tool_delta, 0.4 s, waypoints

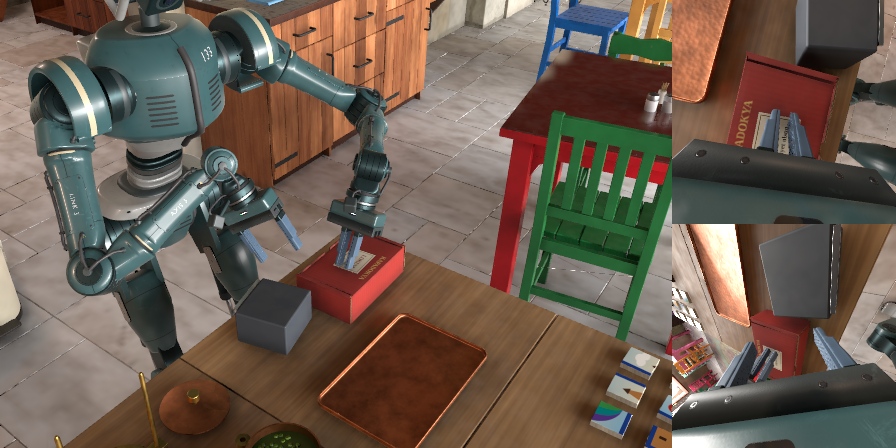R -114 789 1087, 51 85 -15, -81 53 26, 80. L 18 857 1138, -25 90 -36, -83 -1 55, 13. Base. Camera 942, 0 56 83, 100 0 0

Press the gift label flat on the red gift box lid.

R500500500 L475500481498500499501 B500500500
